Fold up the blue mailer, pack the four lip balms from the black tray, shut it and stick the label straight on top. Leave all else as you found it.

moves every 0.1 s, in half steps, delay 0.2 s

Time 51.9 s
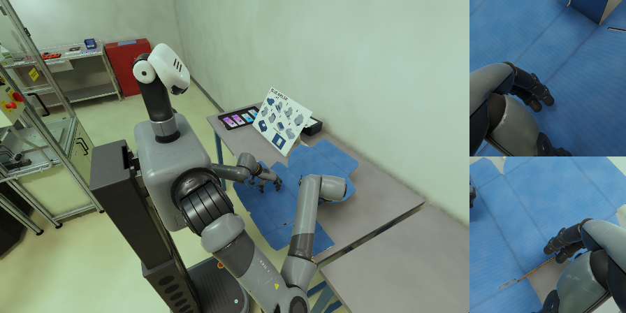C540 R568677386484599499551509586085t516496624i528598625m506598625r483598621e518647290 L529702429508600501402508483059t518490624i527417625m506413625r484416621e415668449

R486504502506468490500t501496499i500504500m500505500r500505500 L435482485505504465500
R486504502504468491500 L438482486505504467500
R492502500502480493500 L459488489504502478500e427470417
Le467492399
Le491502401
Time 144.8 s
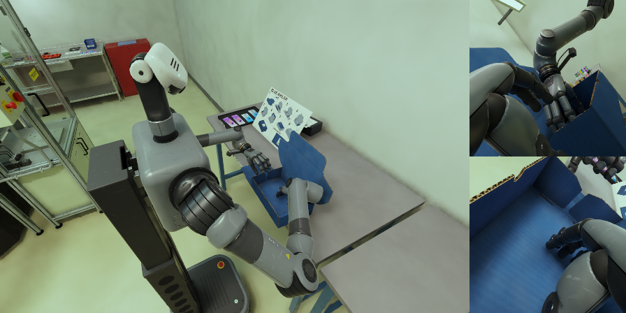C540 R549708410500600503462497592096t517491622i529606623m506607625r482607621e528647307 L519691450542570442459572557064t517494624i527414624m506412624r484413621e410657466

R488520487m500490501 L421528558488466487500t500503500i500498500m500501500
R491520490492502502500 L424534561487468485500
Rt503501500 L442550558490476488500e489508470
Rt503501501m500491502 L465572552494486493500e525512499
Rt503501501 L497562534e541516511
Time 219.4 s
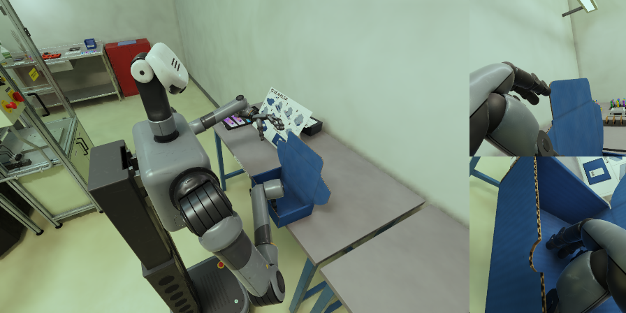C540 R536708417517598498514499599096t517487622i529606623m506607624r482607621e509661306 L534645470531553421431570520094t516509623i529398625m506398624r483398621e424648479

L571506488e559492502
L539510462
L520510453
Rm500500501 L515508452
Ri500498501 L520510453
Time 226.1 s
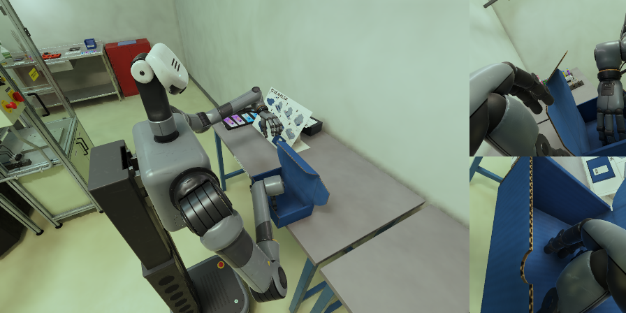C540 R536707418516598493514505599096t517487622i528599625m506607624r482607621e511661308 L536657483511579439453558566059t517491624i527415625m506415625r484415621e447637485

R503506495484502502500 L518518518493476527500
R505504495484500502500 L519518517493476527500
R504504493484500502500i499491502 L518518518496476528500
R503504495484500501500 L519516515493476527500
R503506495485500500500 L521518507488476524500
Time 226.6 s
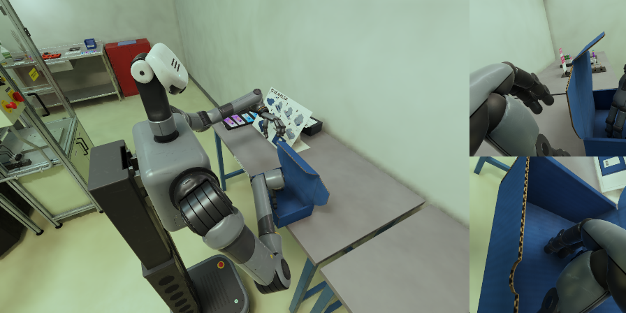C540 R536705418514598483514515598096t517487622i528599625m506607624r482607621e514660313 L540662487504577436425545549059t517491624i527415625m506415625r484415621e448636486

R503506495488500501500 L524518497481478522500
R503508495488500501500i499493501 L525518493478478519500
R503508495488500501500 L527516492478476519500
R500506494488502501500i499495501 L527518492478476519500
R501506496488502501500 L525518493478476519500
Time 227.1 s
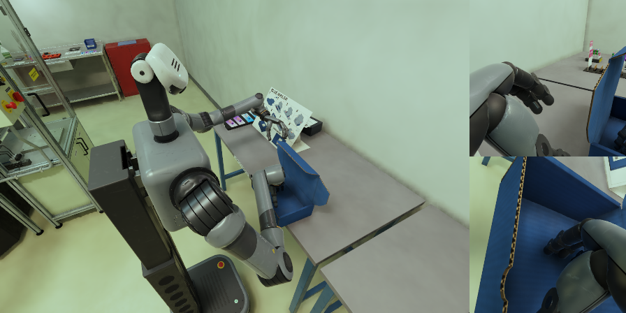C540 R537704418514596476514522596096t517487622i528598626m506607624r482607621e517659317 L546666488503566425409532525059t517491624i527415625m506415625r484415621e450637484

R501506498488500501500 L524518491478476519500
R503506495488498501500 L524518491478478519500e498506494
R503506495488500501500i500496501 L525518493478478519500
R501506496488500501500 L525516493478476519500
R501506496488500501500i500497500 L524518491476476519500
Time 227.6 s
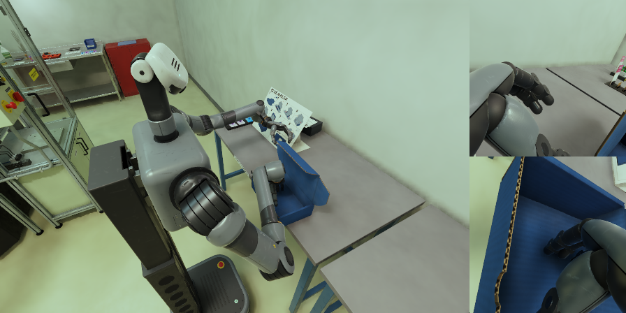C540 R537704418513594470514529595096t517487622i528598626m506607624r482607621e518658321 L553671485509550414401516499059t517491624i527415625m506415625r484415621e450640482

R501506496488500501500 L525516487478478519500
Ri500498500 L524516468489486512500
Ri500497501 L523514450497496503500
Ri500496501 L523514442
L522512446
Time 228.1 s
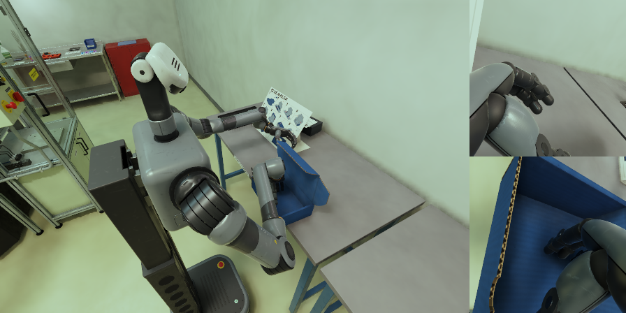C540 R537703418512593465514534593096t517487622i528598625m506607624r482607621e519657324 L560675479518537409402500480059t517491624i527415625m506415625r484415621e449643480

Ri500497501 L514508469
L506502490
hold
Ri500497500
Ri500498500 L498500499
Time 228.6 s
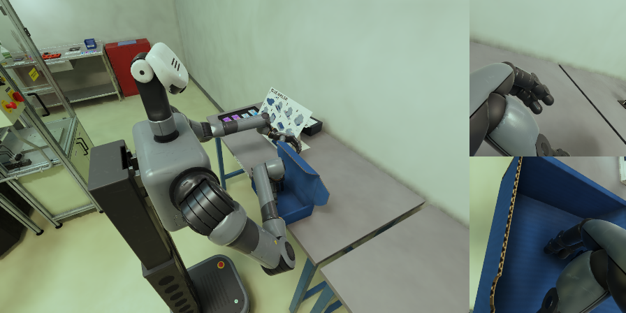C540 R537703418512593465514534593096t517487622i528598626m506607624r482607621e519657324 L564676470518537409402500480059t517491624i527415625m506415625r484415621e449646477

L479498491504500493500
L460496484508500483500e440518502
L449496481507500481500
L450496479505500482500
L457500473504500486500
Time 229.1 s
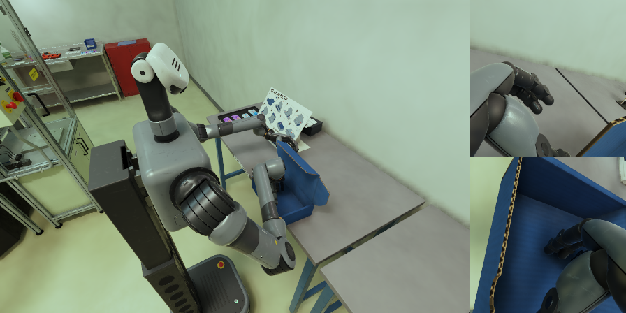C540 R537703418512593465514534593096t517487622i528599625m506607624r482607621e519658324 L558676468522539411402509480059t517491624i527415625m506415625r484415621e442649477

Ri500497501 L462500463504502491500
R502512491506500498500 L472496454499502498500t500504500
R502518487516500498500 L483492449497500503500t501505500i500501500m500501500r500502500
R501524483524500495500i500504499 L495486445496500507500
R503530480529502494500i501506498 L506482446494502510500t503499501i500503500m500503500
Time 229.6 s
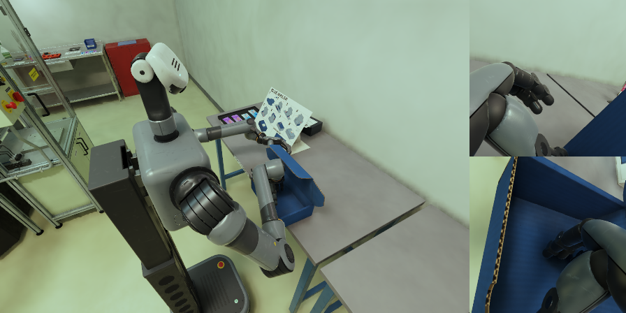C540 R536703418513594469514529595095t517487622i528592627m506606624r482607621e519658323 L548675460525540412403518481056t515488623i527415625m506415625r484415621e427653475

R503532482532502495500i501507498 L515478452494500510500t503496501i500505500m500505500r500505500
R502530487528500496500i501505499 L518478460t502495500m500505500
R501522496513500496500 L513484473499500502500i500505500m500505500r500505500
L512490484t501502500i499507500m500505500r500505500e507492509
R502514501 L512494490i500505500m500506500r500505500
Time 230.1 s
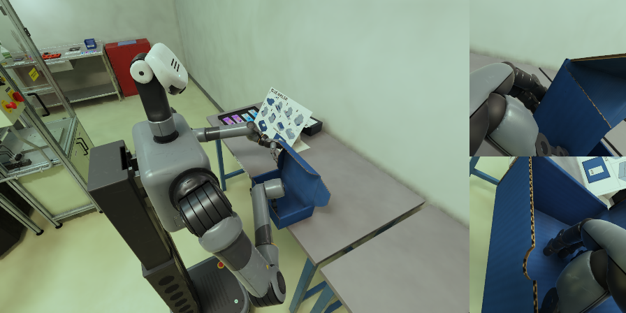C540 R536707416517599499515499599096t517487622i528596626m506607624r482607621e510661306 L549670447522539411402511481050t516487624i527420625m506421625r485420621e425651476

L512498490i499507500m500507500r501507500
L512500490i499505500r501508500
L510500493i499507500m500507500r501507500
L511500495i499511500m500511500r501507500
Ri500502500 L509500495t502491499i500503499m500501499
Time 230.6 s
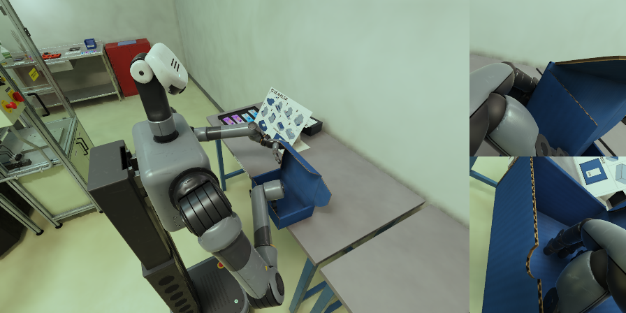C540 R536708416518598499515498599096t517487622i528597626m506607624r482607621e509661305 L551668444522539411402511481044t515490624i526429625m506430625r485430621e428650477

Lt502489499i500499499
Ri500503499 Lt502484499i500502499m500500499r500505499
Ri500504499 Lt501488499i500505499
Ri500504498 Li499508499m500504500
Ri500503499 Lt500492499i499509498m500504499r500503500
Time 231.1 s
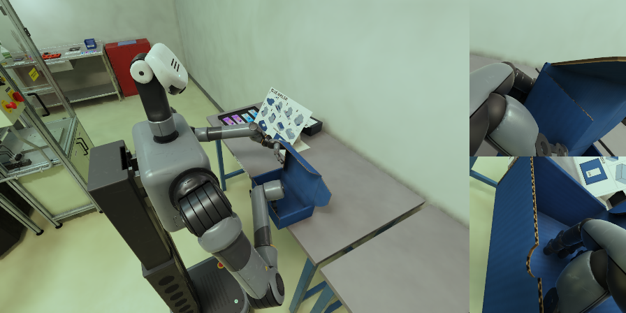C540 R536708416518598499515498599096t517487622i528597626m506607624r482607621e509661305 L552668443522539411402511481032t517482623i525433624m506434624r486438621e429651477

R500512500496500501500i500502499 L503502503t500491499i499509498m500504499r500503500
Ri500500501 Lt500490498i499508498m500504499r500503500
Ri500499501 Lt500490498i499508498m500504500r500503500
L499502502t500490498i499508498m500504500r500503500
Ri500499500 L497502503t501490498i499509498m500504500r500503500
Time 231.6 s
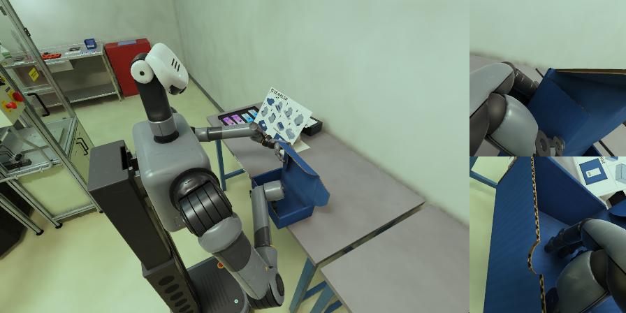C540 R536708416517598500515497599096t517487622i529601625m506607624r482607621e508661305 L553668443522539411402511481017t516474622i525440623m506440623r486442621e429651477

L497502505t501490498i499510498m500504500r500503500
L498502507t500493498i499507498
L496502507t499500500i500501499m500499500r500499500
L495502505t500501500i500499499m500499499r500499500
Ri500497501 L495502505t500502500i500499500m500499500
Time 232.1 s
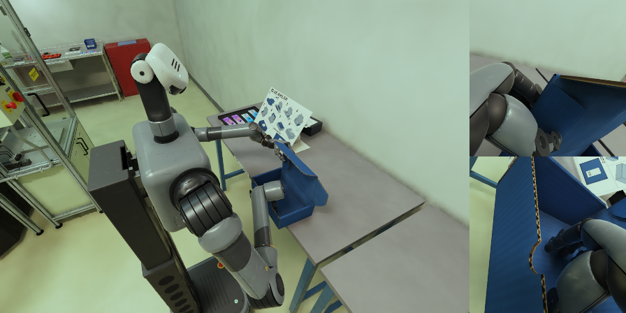C540 R536708416517598500515497599096t517487622i529602625m506607624r482607621e508661305 L552668444522539411402511481006t516468622i524445624m506445623r487446621e428651477

Ri500496501 L497502505t500499500i500501500
L495502505t500499500i500501500m500499500r500499500
L494504508t500501499i500499499m500498499r500497500
Ri500495501 L493504512t500508500i501491500m500490500r499491500
L490506515t500503500i501494499m500492500r499493500
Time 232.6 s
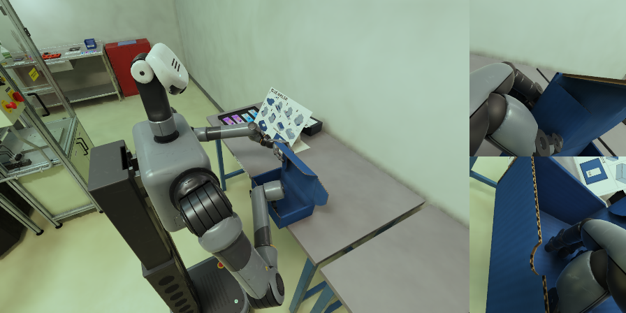C540 R536708416517598500515498599096t517487622i529602625m506607624r482607621e509661305 L551668445522539411402511481014t516471622i525441624m506442624r487444621e427650477

L490506515t500507500i501490499m500488500r499490500
Ri499494501 L489506520t500505501i501493500m500494501r499491500
L482502547t501512501i501488500m500491501r499489500
Ri499493502 L474498576i500495501m500496501
L466490591t500509500i501493501m500492500r499490500
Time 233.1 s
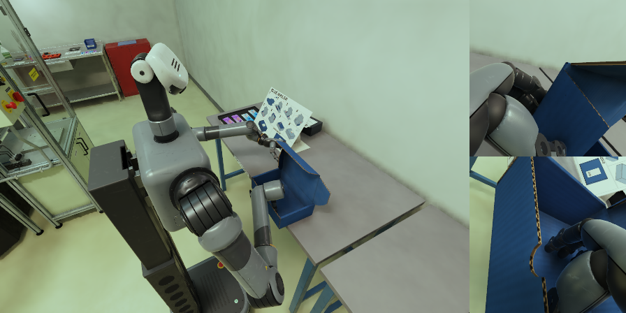C540 R536708416518598500515497599096t517487622i529601624m506607624r482607621e509661305 L548669450522539411402511481037t516481623i526428624m506429624r485431621e425651477

Ri499491502 L462484588t500508500i501492501m500490500r499489500
R501510496 L477488552t500504500i501493500m500491500
L494496516t500500501
L502500499t500498500i500499500r500498500
Ri499492502
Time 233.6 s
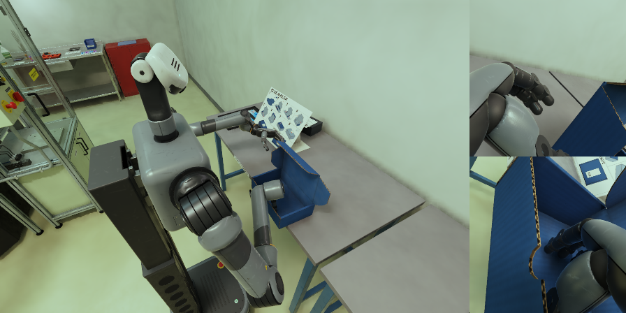C540 R536708417518598500515497599096t517487622i528599625m506607624r482607621e509661305 L540667469522539411402511481061t517493623i527416625m506416625r484416621e421648480

R500504494i499491502 L498500501502502501500t500501500i500498500m500497500r500497500
R500476494494498500500 L474504505513510502500t500502500r500498500
R500444494494494500500t500501500i499490501m500499500r500498500 L449506510524516504500t500503500i500498500r500498500e472470520
R493422490i500504499 L437506514529520506500t500503500i500497500m500498500r500498500
R484416482t500502501i501510499m500496501r500498500 L435506512529522506500t500503500m500498500r500497500
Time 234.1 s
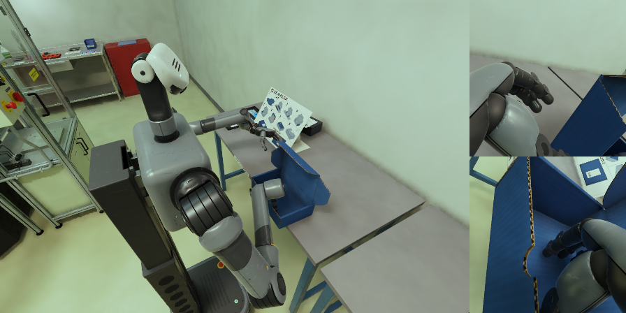C540 R537704416518598498514499599095t517487622i528592627m506607624r482607621e509660305 L536668470517545413402511486063t517493624i527414625m506413625r484413621e420647481

R478416473500498500500t500502501i501511498m500497500r500497500 L436506510531524506500t500503500i500497500m500496500r500496500
R479422464501496502500t499506501i500503499m500497500r500498500 L440508509531524506500m500497500
R506446446501490510500i500501500m500501500r500495500 L447510503530522504500t500503500i500497500m500497500r500497500
R537470431503482518500t500511502i500496501m500499500r501494500 L454510492529522500500t500503500i500497500m500498500
R553482423504476522500t500500501i500498500m500497500r500499500 L473510470528524496500m500498500r500498500
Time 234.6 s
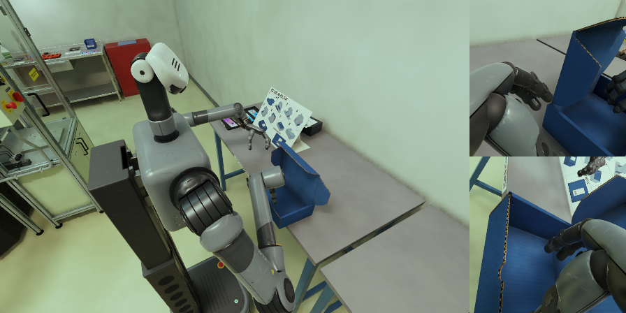C540 R532683409516599499510499600093t517491623i528600625m506603624r482603621e513656299 L518671474498569428401506509071t517497624i528410625m506409625r483409621e411637486

R557486422505476524500t500503500i500497499m500492500r500496500 L490512451527524492500t500502500i500498500m500498500r500498500
R555486424507476523500t500504499i500498499m500495500r500496500 L496516443526524489500
R555490430506476521500t500506499i500495499m500493500r501493500 L498516440525524487500t500501500
R549504447505472511500t500503499i500495500m500495500 L496516443526522489500i500499500m500499500
R544520465506470498500t500504500i499494500m500493500r501494500 L494516443526522489500t500501500r500499500
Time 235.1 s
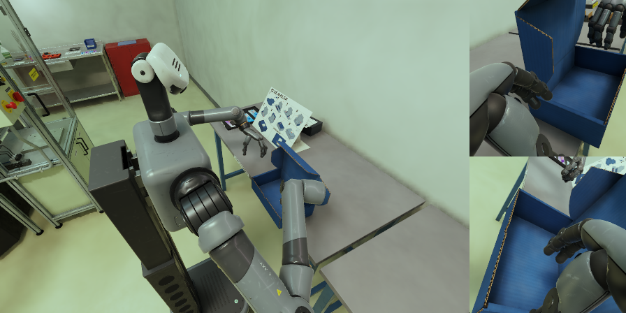C540 R545678388497600505488495599080t517500624i528596625m506597624r483596621e517639281 L513675464490586450406508533077t517500624i528407625m506406625r483406621e407633486

R542528471504468493500t500505500i499494500m500495500 L496514443525524487500i500499500m500499500
R539526475504470493500t500505500i499494500m500495500r500496500 L500514440527522486500t500503500i500497500m500497500r500497500
R522516483501482498500t500504500m500495500r500496500 L515514429530516487500
R509506493t500510500i500494500r500496500 L532512416530510487500t500503500i500497500m500497500r500497500
Rt500501500i500499500m500498500r500498500 L545508408529506485500t500503500i500497500m500497500r500497500
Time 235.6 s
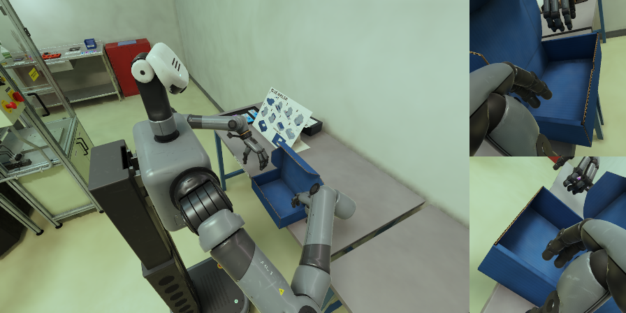C540 R556683379496600508461491592064t517506624i527586625m506588624r484588621e520635280 L512680448493597477416507553082t516503624i528404625m506404625r483404621e407634486

Rt500507500i500495500m500497500r500499500 L550506405531504485500m500497500r500497500
Rt500497500i500502500m500499500 L554506404531504485500t501503500i500497500m500496500r500496500
L552510411527504486500
Rm500501500 L542536442514510492500t500504499i500496500m500496500r500496500
L532564481501516502500t500502499i500498500
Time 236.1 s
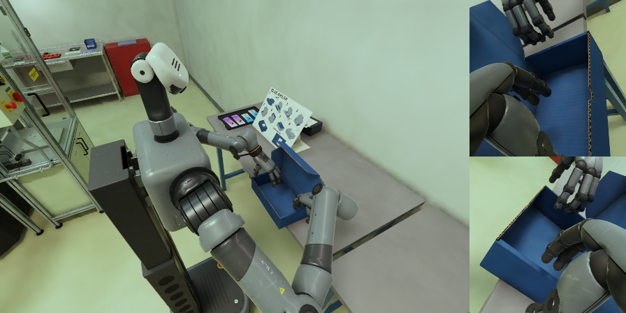C540 R557683379496600508461491592055t517512624i527583625m506584625r484585621e521635281 L525682424505600505420501559092t517507624i529399625m506399625r483399621e425646481

Rt500499500 L525588514489520512500t500505499i500496499m500495500r500495500
L519592530483520513500
L511558524488512508500
hold
L500500500
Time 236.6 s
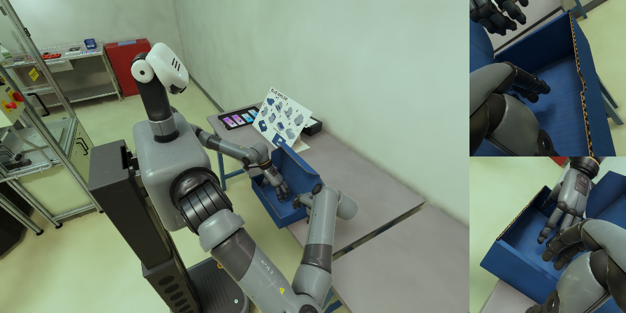C540 R557683379496600508461491592059t517509624i527585625m506585624r484585621e521635281 L533701422501600501430500571096t517513622i529395624m506393625r482393621e436649478

hold
hold
hold
L499502502
L499502502
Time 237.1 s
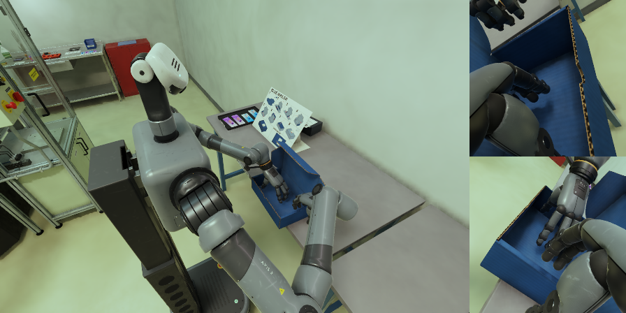C540 R557683379496600508461491592059t517509624i527585625m506585624r484585621e521635281 L533702422501600500430500572096t517513622i529395624m506393625r482393621e437649478

R500500500
hold
hold
R500518500
R502534499
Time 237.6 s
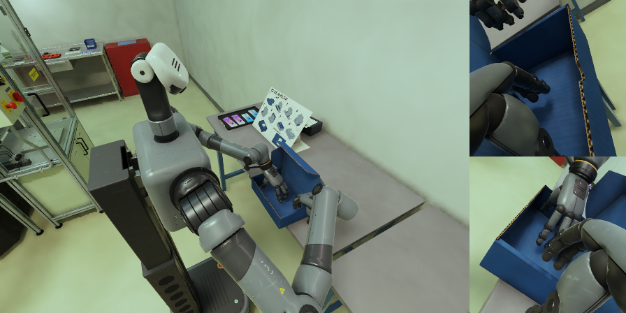C540 R557683379496600508461491592059t517509624i527585625m506585624r484585621e521635281 L533702422501600500430500572096t517513622i529395624m506393625r482393621e436649478

R502536499
R500530500
R499528498499500498500
R501536498
R501538498
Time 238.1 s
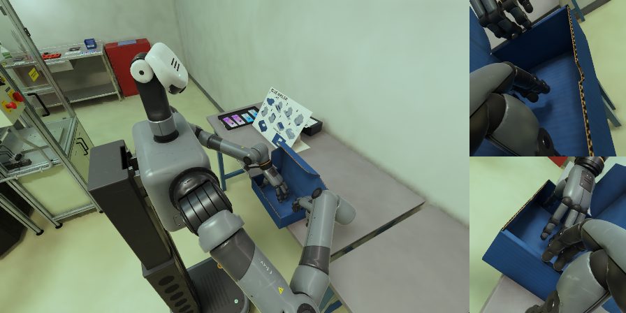C540 R557689379496599510461490591059t517509624i527585624m506584624r484585621e520637282 L533702422501600500430500572096t517513622i529395624m506393625r482393621e436649478

Rm500501503
hold
Ri500500501m500502505
R503528495
R503512495
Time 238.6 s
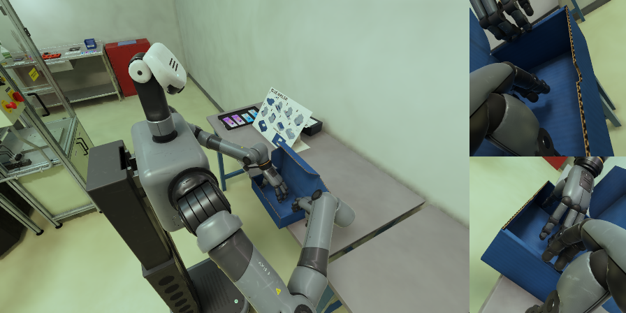C540 R557690380497599512460488591059t517509624i527585624m506584621r484585621e519638282 L532702422501600500430500572096t517513622i529395624m506393625r482393621e436649478

R503492495m500503505
R501474498m500503504
R500462500
R498470499m500499499
Rm500498498
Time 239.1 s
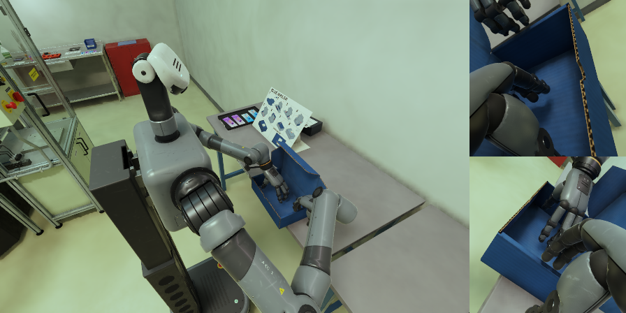C540 R557686379496600509461491591061t517509624i527585625m506587627r484585621e520637281 L533702422500600500430500572096t517513622i529395624m506393625r482393621e436649478

R500498500m500498498
hold
Ri500500499m500500499
hold
hold
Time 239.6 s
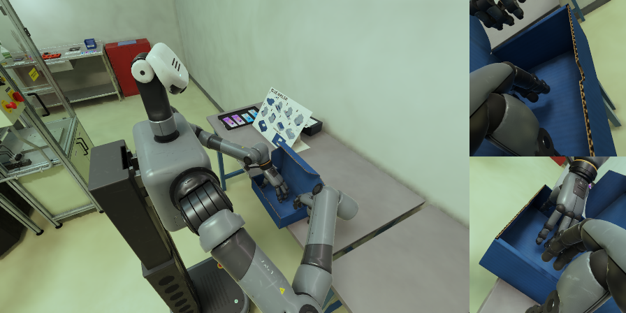C540 R557683379497600508461491592059t517509624i527585625m506585625r484585621e521635281 L533702422501600500430500572096t517513622i529395624m506393625r482393621e436649478

R498500499
hold
hold
hold
R503496489499512511500 L509506487507492494500
R506492477495524520500 L516512475513484488500
